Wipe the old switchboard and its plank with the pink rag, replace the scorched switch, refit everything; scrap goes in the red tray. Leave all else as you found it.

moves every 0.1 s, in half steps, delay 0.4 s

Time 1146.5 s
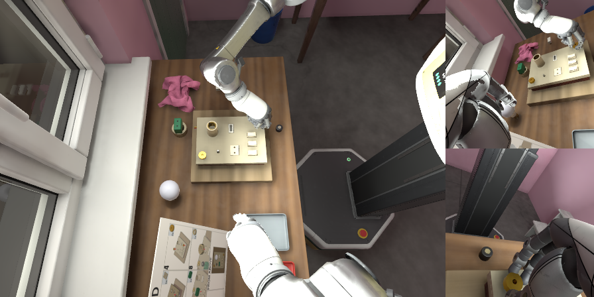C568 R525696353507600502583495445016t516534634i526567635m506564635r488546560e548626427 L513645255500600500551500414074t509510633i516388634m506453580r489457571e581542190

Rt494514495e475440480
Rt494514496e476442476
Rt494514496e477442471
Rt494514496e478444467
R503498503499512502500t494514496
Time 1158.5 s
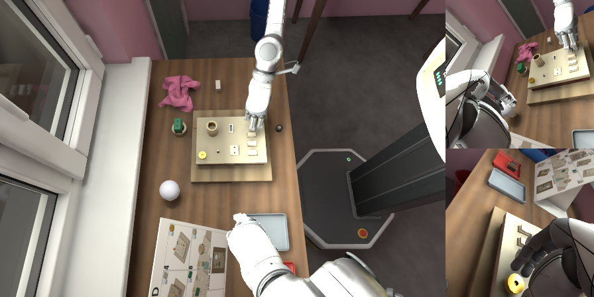C568 R526696354499600501481501402033t515526634i526575635m507576635r489544571e546586439 L513645255500600500551500414074t509510633i516388634m506453580r489457571e580542190

R499498498503426497500t502510500i500490500m500490500
R502498499503470497500t500501500i500499500m500499500
Rt500504499i500499499m500499499r500500499
Rt501510497i499496498m500497498r500500497
Rt501517495i499492498m500492497
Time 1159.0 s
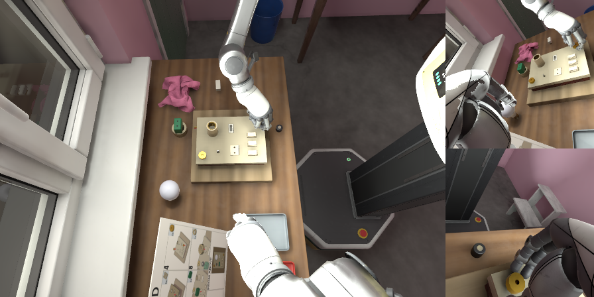C568 R525696354499600499579500438024t515530634i526570635m507571635r489544571e534587419 L513645255500600500551500414074t509510633i516388634m506453580r489457571e580542190

Rt501515495i499492498r500500497
Rt501514496m499492497r500500497
Rt501514496r500500497
R502498499501520502500t501514496r500500497
R502498499499564502500t501514496r500501497
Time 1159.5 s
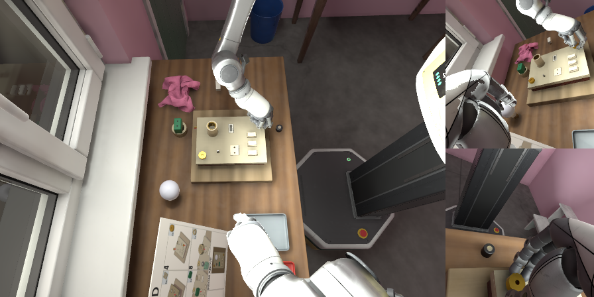C568 R525696354501600501583500444017t516535633i526568635m507569635r489544568e534587418 L513645255500600500551500414074t509510633i516388634m506453580r489457571e581542190

R502498501498596501500t501514496r500501497
R503498503498608501500t501514495m500494498r500501497
R503498503499610502500t501514495
R504498501499610502500t500514495r500501498
R504498499499610502500t500514496
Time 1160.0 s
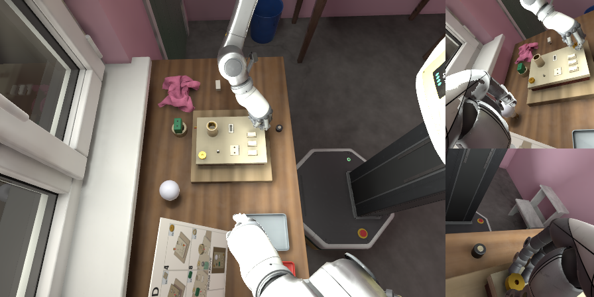C568 R525696354500600501553501415017t516534634i526567635m506567634r489545563e539587428 L513645255500600500551500414074t509510633i516388634m506453580r489457571e581542190

R502498499499610502500t500514496r500501499
R502498499499610502500t500515496
R502498499501608502500t500515495
R502498499501608502500t500515495e486558473
R502498499501610502500t500515495e476566455
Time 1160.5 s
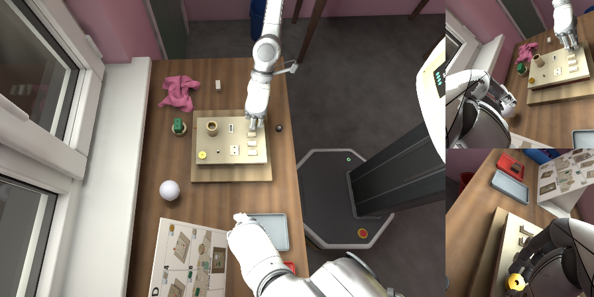C568 R525696354501600501464501407017t516534633i526567635m506567634r489546560e546586439 L513645255500600500551500414074t509510633i516388634m506453580r489457571e580542190

R501498498502610501500t500515495e470570440
R501498498503610503500t500515495e469572430
R504498499503588503500t500509498i499497499m500497499
R502498499502548501500t500501500i500499500m500499500
R502498499502516501500t500499500i500501500m500501500
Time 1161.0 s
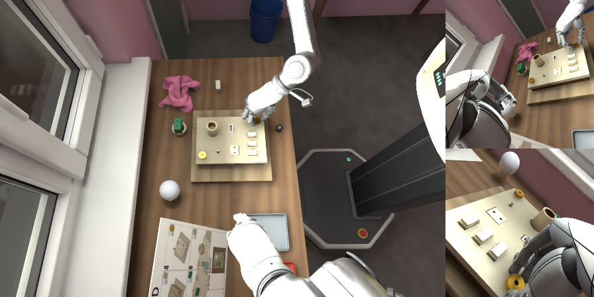C568 R526696354501600499401501483017t516534633i526567635m506567634r489546560e545598436 L513645255500600500551500414074t509510633i516388634m506453580r489457571e580542190

R502494501502504501500
R502494501500482500500t500500499i500501500m500501500e500484506
R500496500500438500500t500499500i500501500m500501500e508454535
R501498502500402500500t499496500i500504500m500505500e519430557
R502498506500390500500t499494500i500506500m500506500r500498505
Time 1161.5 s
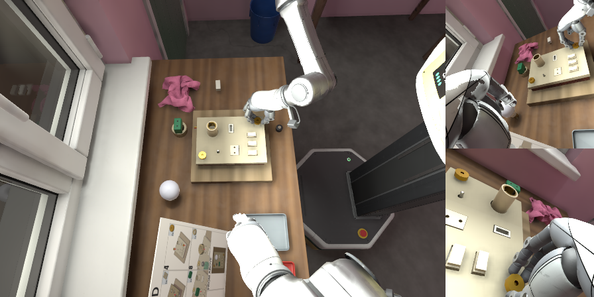C568 R526696354500600500406500535020t516532634i526568635m506568635r489546560e541611426 L513645255500600500551500414074t509510633i516388634m506453580r489457571e580542190

R502498506498388499500r500497507e529428558
R503498503498388499500m501503500r500497507
R501498504498386499500r500499506
R501498504497388497500t500500501i499501501r500500504
R501496504499388496500
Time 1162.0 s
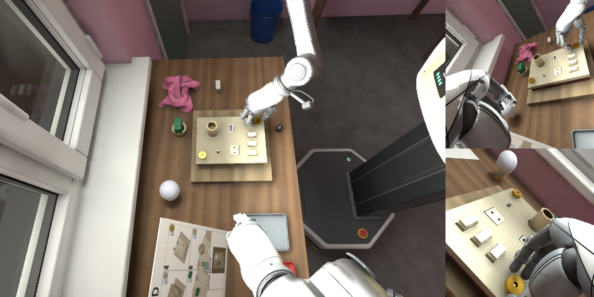C568 R525696354500600502406500465030t515527634i526573635m506574635r489545563e544599435 L513645255500600500551500414074t509510633i516388634m506453580r489457571e580542190

R499498502499388498500r500500502
R499500502499390498500r500500501e469506459
R500500500499390496500
R501500502501388496500t501504500i500495500m500498501
R500498500501388498500t501507500i500492500m500494501
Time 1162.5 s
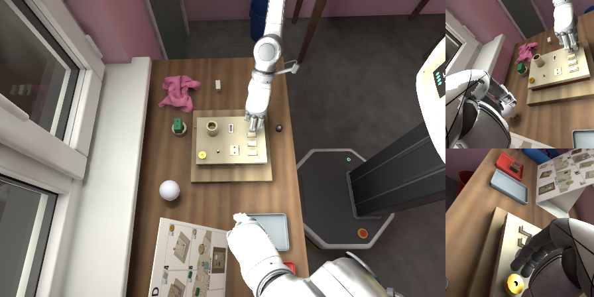C568 R525696354499600501483501401034t514526634i525575636m507576635r489543570e546586439 L513645255500600500551500414074t509510633i516388634m506453580r489457571e580542190

R500498500501410498500t502510500i500489500m500491501
R502498499501454498500t501505500i500493500m500492500
R502498501502486499500t501505500i500499499m500494499
Rt500503499i500494498m500498499
R501500504t501510497i499491497m500496498r500501498
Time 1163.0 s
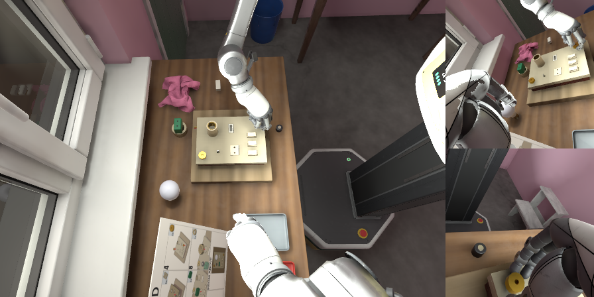C568 R525696354500600499579500439022t515532635i525570636m507570636r489543571e535588421 L513645255500600500551500414074t509510633i516388634m506453580r489457571e581542190

Rt501513496i499489497m499494497r500500497
Rt501514496i498489497m499493497r500500497
Rt501515495i498488497m499493497r500500497
R501498502500520500500t501516495m500493497r500500497
R501498502500564500500t501517494m500493497r500500497
R503500503500596500500t501516495i497487496r500500497
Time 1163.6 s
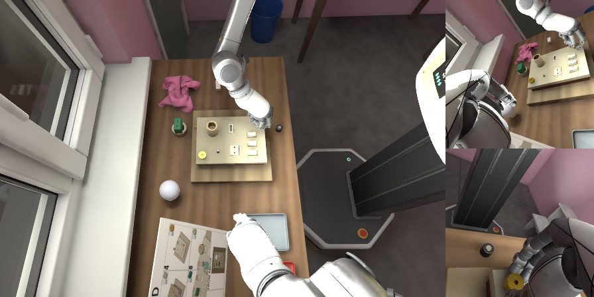C568 R525696354500600500582500443017t516535634i527568636m507567635r489544569e534588418 L513645255500600500551500414074t509510633i516388634m506453580r489457571e581542190

R504498505499608502500t501516495r500501497
R504498505499610502500t501516495r500501497
R503498503499610502500t501517495r500501497
R503498503499610502500t501517495r500501498
R502498501499612502500t501517494
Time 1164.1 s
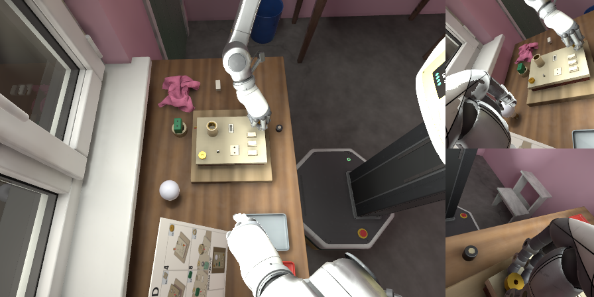C568 R525696354501600501545501410016t516535634i527568636m506566635r489544564e539588428 L513645255500600500551500414074t509510633i516388634m506453580r489457571e581542190

R502498501499612502500t501517494m500495498r500502499
R504498501501610502500t501517494
R504498501501610502500t502518494
R504498501501610502500t501518494e480570460
R504498501501610502500t501518494e471566442
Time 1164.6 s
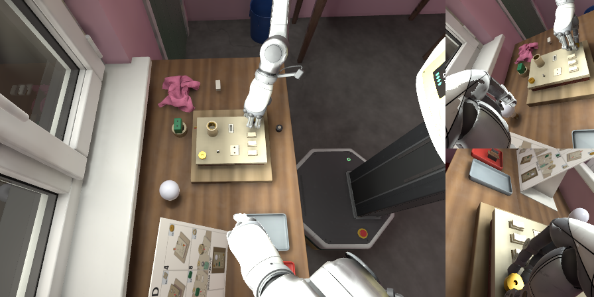C568 R525696354501600500446501416016t516534634i527567636m506565635r489545561e546587440 L513645255500600500551500414074t509510633i516388634m506453580r489457571e581542190

R504498499502610501500t501518494
R504498499504590501500t501510497i498493498m500498499e478562438
R504498499505548503500t500501500i500499500m500499500
R502498499502516501500t500499500i500501500m500501500
R502496499i500501500m500501500
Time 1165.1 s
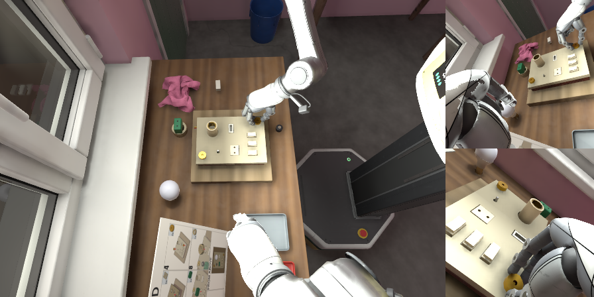C568 R526696355501600499400501503016t516534634i527567636m507565635r489547560e543602434 L513645255500600500551500414074t509510633i516388634m506453580r489457571e581542190

R502494499500482500500t500500499i500501500m500501500
R502496499500438500500t500500499i500501500m500501500e508456535
R501498502500402500500t499496500i500504500m500505500e519432557
R503496503498390501500t499492500i499508499m500509500r500498505e527424563
R502496506498388501500t499492500i499506499m500509500
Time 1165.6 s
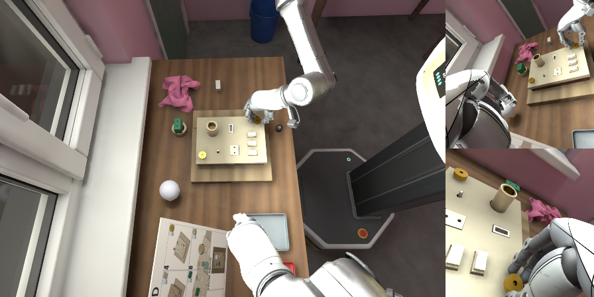C568 R526696354501600500406501533020t515532634i527569637m507567635r489547560e541610426 L513645255500600500551500414074t509510633i516388634m506453580r489457571e580542190

R502498506498388499500t499496500m500505500r500499506e524438541
R501498504497388497500t500501500m500501500r500499506
R501498504499388496500t500502500m500499500r500499505
R501498504499390498500r500499504
R499498502499390498500
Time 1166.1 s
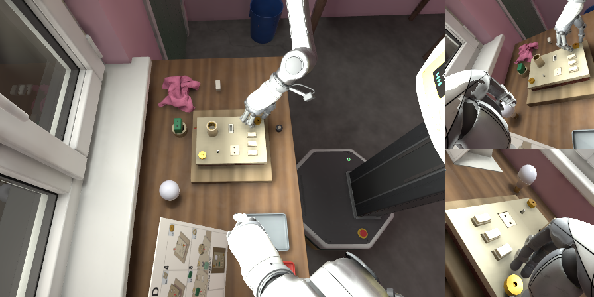C568 R525696354499600501416500446035t514524634i526576636m506576635r489545565e545595438 L513645255500600500551500414074t509510633i516388634m506453580r489457571e581542190

R499498502499388496500
R500500500499388496500
R500500500501390496500t500502500i500496500m500497500
R499500498501390498500t501505500i500493500m500494500
R499498498501410498500t501509500i500490500m500491500
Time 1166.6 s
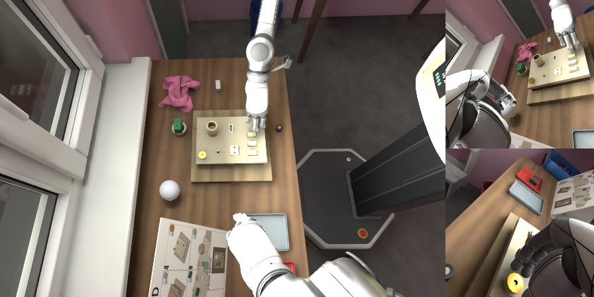C568 R525696355499600501504501400034t515526634i526576636m506576635r489544571e545585438 L513645255500600500551500414074t509510633i516388634m506453580r489457571e581543190

R501496498501454498500t502510501i500494500m500490500
Rt501506501i500499500m500499500
R503498503502498499500t500501499i499497499m500499499
R501500504t500507496i499494498m500497497r500500497
Rt500508496m500495497
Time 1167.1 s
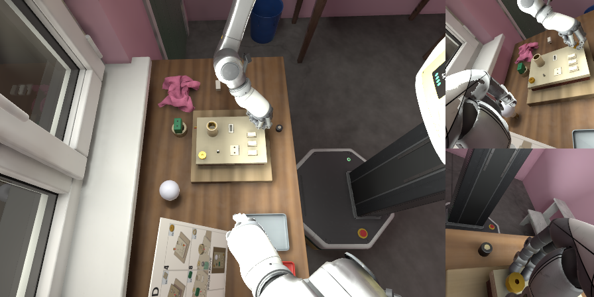C568 R525696354500600500581500442021t516532634i526569636m507569636r489544571e535587420 L513645255500600500551500414074t509510633i516388634m506453580r489457571e581542190

Rt501511497i499491498m500492498r500500497
Rt501512497i499490498m500492498r500500497
Rt501514496i498490497r500500497
R501498502500508500500t501516496i498490497m500491497r500500497
R501500504501546502500t501516495r500501497
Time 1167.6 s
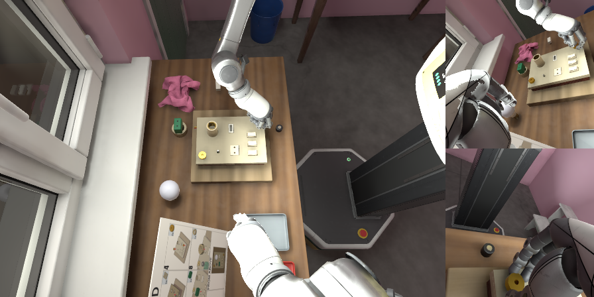C568 R525696354500600501583500444018t516534633i526568636m507568635r489544568e534587417 L513645255500600500551500414074t509510633i516388634m506453580r489457571e581542190

R503498503499586502500t501516495r500501497
R503498503499606502500t501516495r500501497
R503498503498610501500t501516495m499492497r500501497
R503498503498612501500t501516495
R502498501499612502500t501516495r500501499
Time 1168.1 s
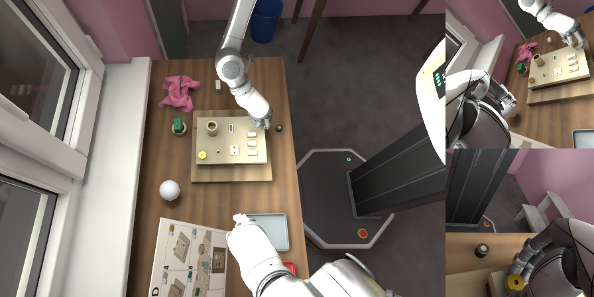C568 R525696354500600501567501426017t516534634i526567636m507567635r489544564e535587421 L513645255500600500551500414074t509510633i516388634m506453580r489457571e581542190

R502498501499610502500t501516495
R502498501499610502500t501516495
R502498501501612502500t501517495e499536498
R502498501501612502500t501517495e488548481
R502498499501610502500t501517495e478560461
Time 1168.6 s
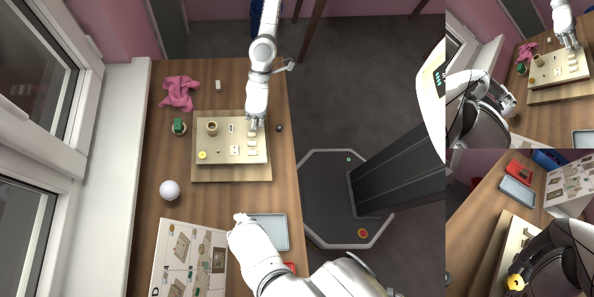C568 R525696354501600501472501404017t516533634i526567636m507567635r489546561e545586438 L513645255500600500551500414074t509510633i516388634m506453580r489457571e581543190

R502498499503610503500t501517495m500493497
R502498499503610503500t501517495i499492498e471574436
R504498499502602501500t501513496i499494498m500495498
R504498499502566501500t500504499i500498499m500498499e484544451
R504498501502526501500t500499500i500501500m499500500
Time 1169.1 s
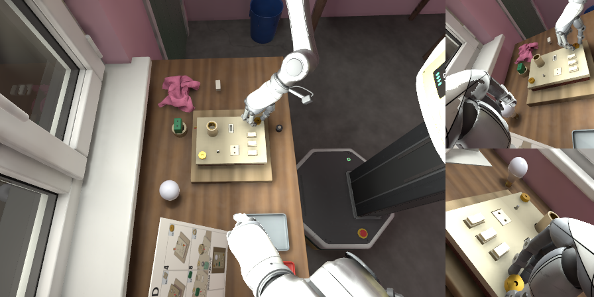C568 R525696354501600499403501474017t516533634i526566636m507566635r489546561e545596437 L513645255500600500551500414074t509510633i516388634m506453580r489457571e580542190

R502496501502508501500
R502494501502496501500t500499500i499501500m500501500
R502496501500456500500t500499500i499501500
R501498502500414500500t500497500i499503500m500503500e516438554
R501496504500392500500t499494500i500508500m500507500r500499503
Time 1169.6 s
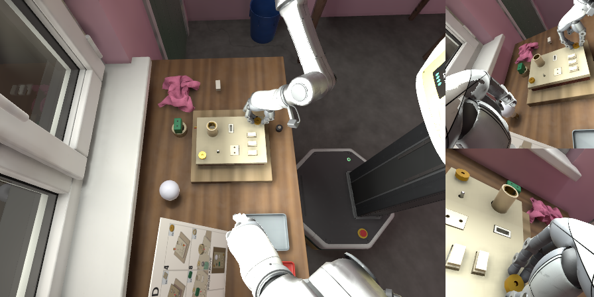C568 R526696354500600500406501534020t515531634i526567636m507568636r489546561e541610426 L513645255500600500551500414074t509510633i516388634m506453580r489457571e580542190

R502496506499388498500r500499506e527424559
R502498506498388499500t500497500r500499506
R501498504498388499500i500501500r500499506e520444532
R501498504498388499500t500501500r500499505
R501496504497390497500r500499504
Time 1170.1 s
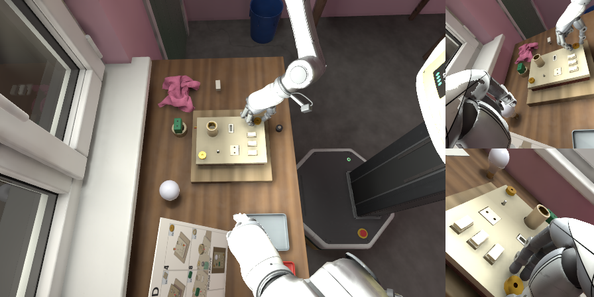C568 R525696354500600502404501472029t515527634i526573636m506573636r489546562e543600434 L513645255500600500551500414074t509510633i516388634m506453580r489457571e580542190

R501498504499390496500
R499498502499388496500
R498498501499388496500
R500500500501390498500t500502500i500497500m500497500e457514431
R500500500501390498500t501505500i500493500m500494500
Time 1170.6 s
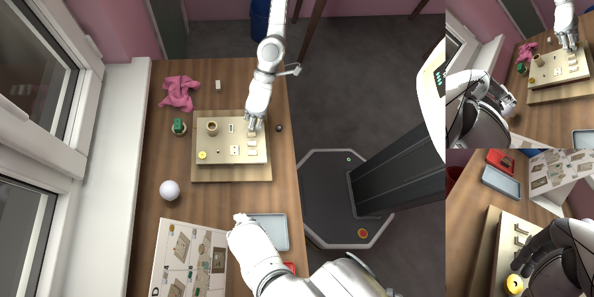C568 R525696354499600501475501403033t515526634i526575636m507575636r489544571e547586440 L513645255500600500551500414074t509510633i516388634m506453580r489457571e580542190

R500498500501396498500t501509500i500490500m500491500
R500498500501436498500t502510500i500493499m500494499
R500498500501476498500t501504500i500499499m500494499
Rt500500499i499496499m500498499
Rt500506498i499492498m500495498r500500499
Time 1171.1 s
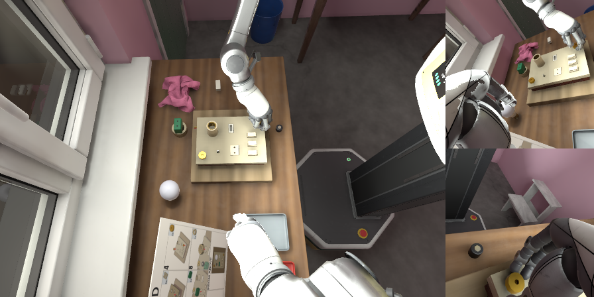C568 R525696354499600500570500429026t515529634i526571636m507572636r489544571e538587426 L513645255500600500551500414074t509510633i516388634m506453580r489457571e581543190

Rt501511496i498489497m500493497r500500497
Rt501512496i499490497
Rt501513496m500493497r500500497
R501498502501502502500t501515496i498489497m500492497r500500497
R501498504501532502500t501515496r500500497
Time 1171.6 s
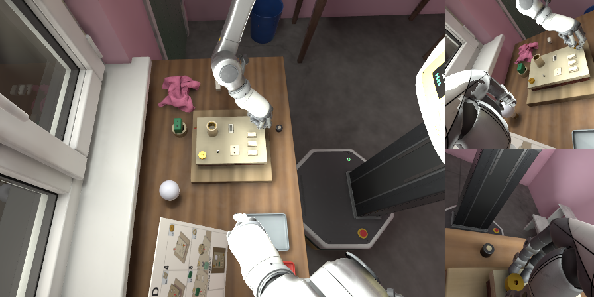C568 R525696354501600500583499444018t516534634i526568636m507568636r489544571e534588418 L513645255500600500551500414074t509510633i516388634m506453580r489457571e581543190

R503498503501576502500t501515496r500500497
R503498503500602500500t501515495r500501497
R504498505498610501500t501515495r500501497
R504498505499612502500t501515495r500501497
R503498503499612502500t501515495
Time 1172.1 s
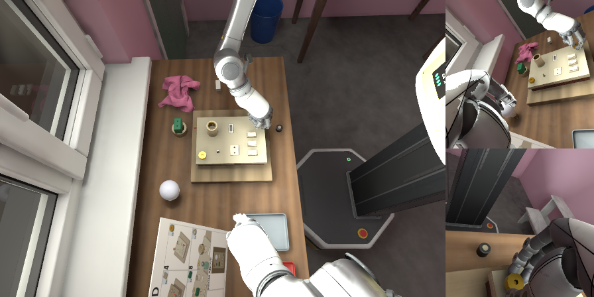C568 R525696354500600501572501430016t516535634i527568636m507567635r489544566e535588421 L513645255500600500551500414074t509510633i516388634m506453580r489457571e581543190

R502498501499610502500t501515495r500501498
R502498501499610502500t501516495
R503498503499612502500t501516495r499501499
R504498501499612502500t501516495
R504498501501610502500t501516495e485564471
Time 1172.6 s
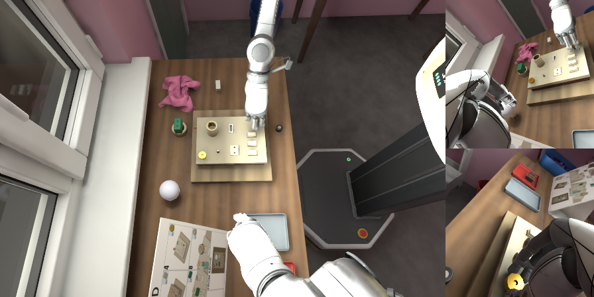C568 R525696354501600501478501402016t516535634i527567636m507566635r489545561e545586438 L513645255500600500551500414074t509510633i516388634m506453580r489457571e581543190

R504498501502610501500t501516495i498491497
R504498499502610501500t501516495e471572437
R504498499502608501500t501515495i498492497m499494497e471570429
R504498501503578503500t500507498i499496499m500497499
R504496501503534503500t500501500i500501500m501500500
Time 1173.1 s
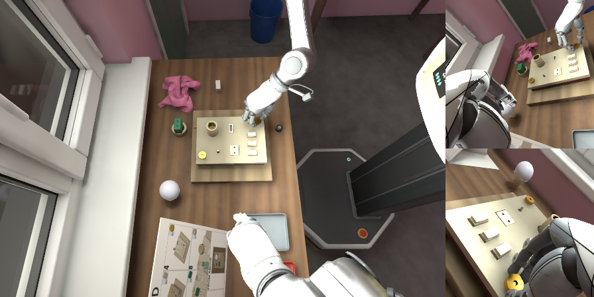C568 R526696354501600499405501468016t516534634i527567636m507566635r488546560e546595438 L513645255500600500551500414074t509510633i516388634m506453580r489457571e581543190

R502496501502508501500t500499500m501501500
Rt500499500i500501500
Rt500499500m499501500
Rt500498500i500501500m499502500
Rt499495500i499506500m500507500r500499502
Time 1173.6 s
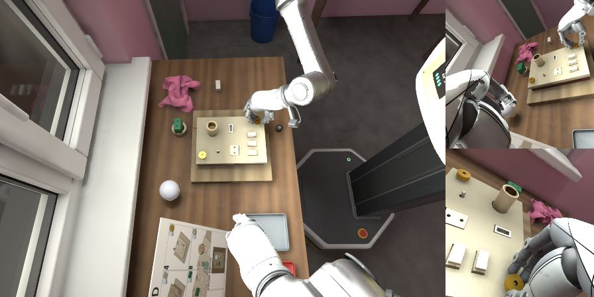C568 R526696354500600500406500533018t516533634i527568636m507567636r488546560e541610426 L513645255500600500551500414074t509510633i516388634m506453580r489457571e580542190

Rt499494500i499508499r500499505
Rt499496500i499505499m500505500r501499506
Rr501499506
Rr500499505
Rr500499505
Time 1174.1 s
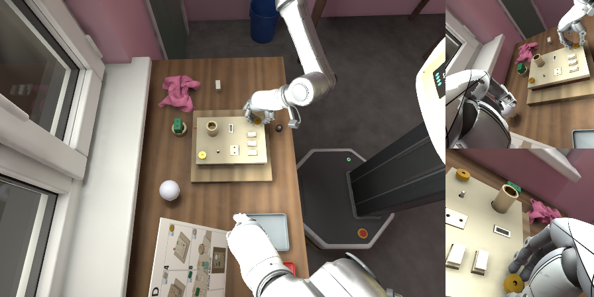C568 R526696354500600501406500533026t515529634i527572636m507572635r488546561e541610426 L513645255500600500551500414074t509510633i516388634m506453580r489457571e581542190

hold
hold
Ri500499500
hold
hold
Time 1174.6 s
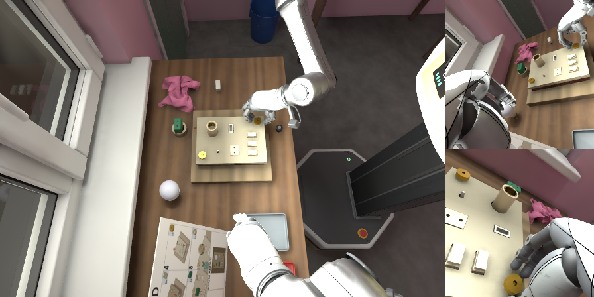C568 R526696354500600501406500533033t515526634i526576635m507575635r489544570e541610426 L513645255500600500551500414074t509510633i516388634m506453580r489457571e581542190

hold
R502472501500484500500t500499500i500501500m500501500
R502448501500464500500e502440529
R505454503500444500500e510430543
R509476502498430499500e523442550
R516492504498424499500e531450556
R522500504498422499500e531456549
R526506505499422498500e529462542
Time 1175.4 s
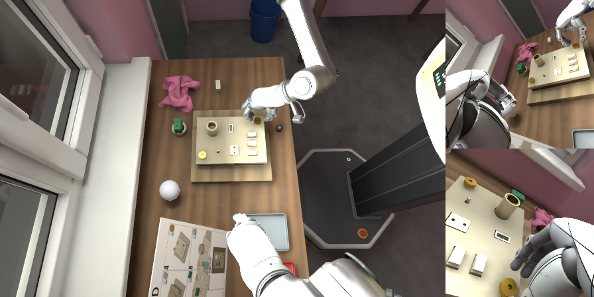C568 R526691354500600501402500521033t514526634i526575635m507575636r489544571e541604428 L513645255500600500551500414074t509510633i516388634m506453580r489457571e580542190

R531510506499424498500e528468538
R533510505498422499500e520474527
R537514504498422499500e514480521
R545518506498422499500e510488514
R554526507499424498500
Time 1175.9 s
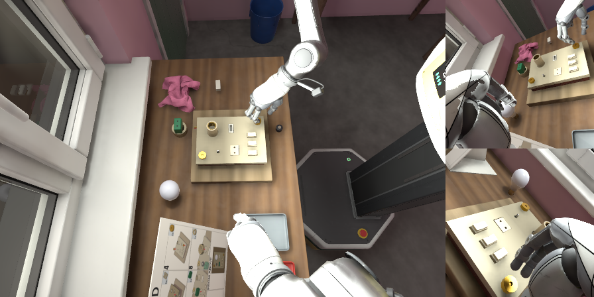C568 R530689354500600501412501453034t514525634i526576635m507576636r489544571e547591441 L513645255500600500551500414074t509510633i516388634m506453580r489457571e580542190

R552536506499430498500
R543544504499440496500
R524530503499464496500
R509510502
hold
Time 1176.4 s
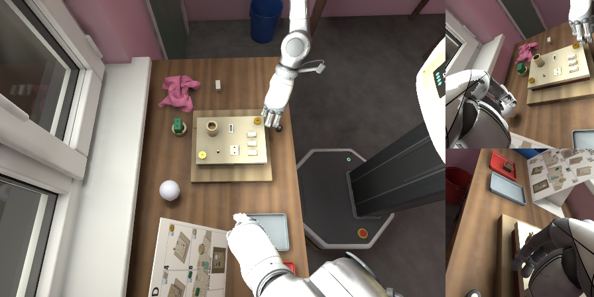C568 R541693355499600501465500406034t514525634i526576635m507576636r489544571e551586445 L513645255500600500551500414074t509510633i516388634m506453580r489457571e580542190

R502500501500500500500
hold
hold
hold
R502498499
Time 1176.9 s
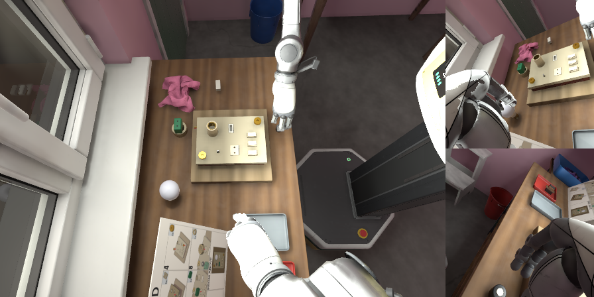C568 R546699356500600500492500400034t514525634i526576635m507576636r489544571e550590444 L513645255500600500551500414074t509510633i516388634m506453580r489457571e580542190

hold
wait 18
R502534499
R501564498
R503562497
R502540499
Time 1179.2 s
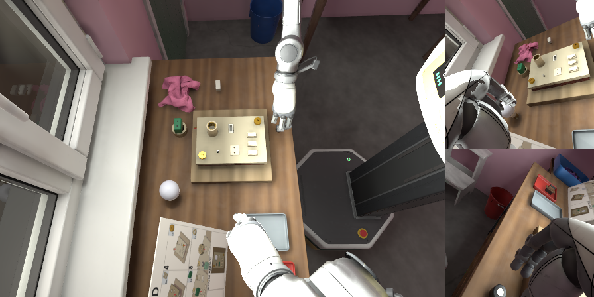C568 R547699356500600500493500400034t514525634i526576635m507576636r489544571e550590444 L513645255500600500551500414074t509510633i516388634m506453580r489457571e580542190

R502518501
hold
hold
Rt500502500i500499500m500498500
R502500499t501506500i500496500m500494500
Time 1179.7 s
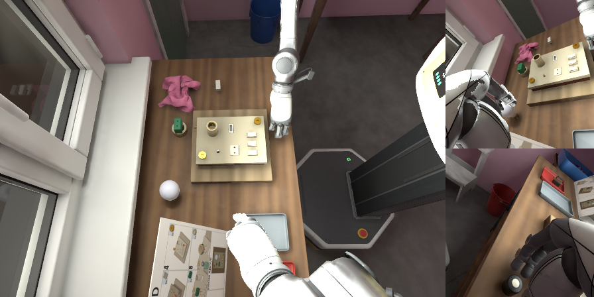C568 R546712356500600500493500400034t514525634i526576635m507576636r489544571e550602443 L513645255500600500551500414074t509510633i516388634m506453580r489457571e580542190

Rt501509500i500492500m500491500
Rt502511500i500490500m500489500
Rt502509500i500489500m500494499
Rt500499500i500496500m500499499
R502500501t501511496i499496498m500494497r500500499
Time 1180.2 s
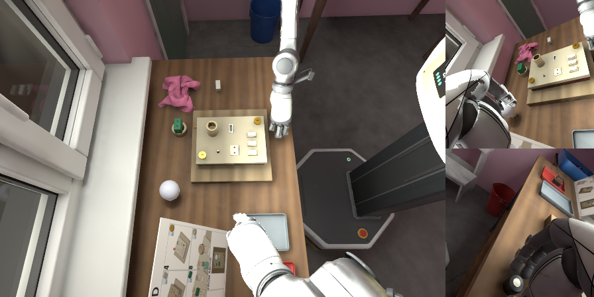C568 R546712355500600500493500400028t515529634i526573635m507572636r489544571e551602443 L513645255500600500551500414074t509510633i516388634m506453580r489457571e580542190

Rt502523491i497492496m499489495r500500497
Rt503525491
Rt502523492i498490497m499489496r500500497
Rt502521493i498488496r500500497
Rt502522493r500500497
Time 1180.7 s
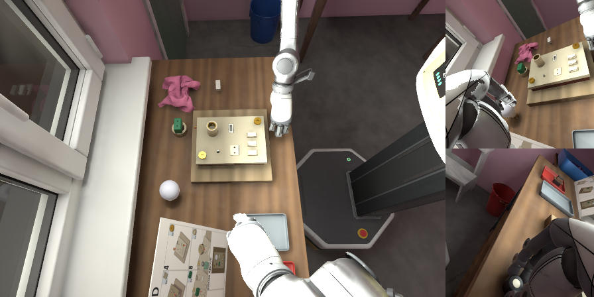C568 R547712355500600500493500400017t516533634i526566635m507566635r489544571e551602443 L513645255500600500551500414074t509510633i516388634m506453580r489457571e580542190

Rt502522492i498487496m500489495r500500497
Rt502523492m500488495r500501497
Rt502524491r500501497
Rt502524491r500501497
Rt502525490i497486495r500501497
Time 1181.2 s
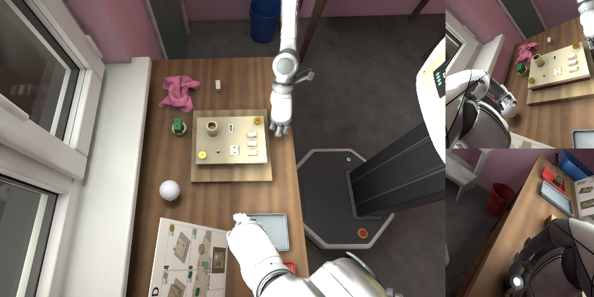C568 R547712355500600500493500400015t516535634i526568635m506565635r489544566e551603443 L513645255500600500551500414074t509510633i516388634m506453580r489457571e580542190

R502496501t502526490m500488494
R502464499500502500500t502526490m500487494r500501499
R500424500500504500500t502527489i498485494r500501499
R493402496500508500500t502530487i498483493m500486493
R485404490500514500500t502530487i498484494
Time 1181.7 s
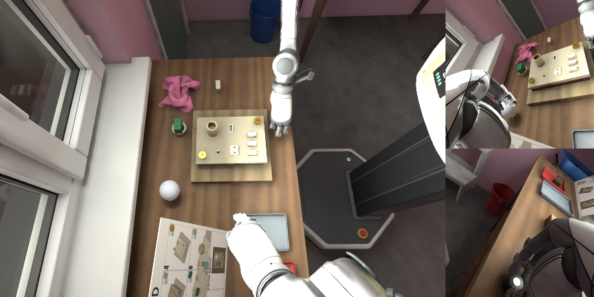C568 R547712355500600500493500400014t516536634i526567635m506565635r489545561e551603443 L513645255500600500551500414074t509510633i516388634m506453580r489457571e580542190

R460426478500520500500t502530487
R434452465500526500500t502529487e469452459
R419474457499528498500t502529488e462472449
R412486455500526500500t502529488e464488448
R411492453501526502500t502529488i496484494e467500449
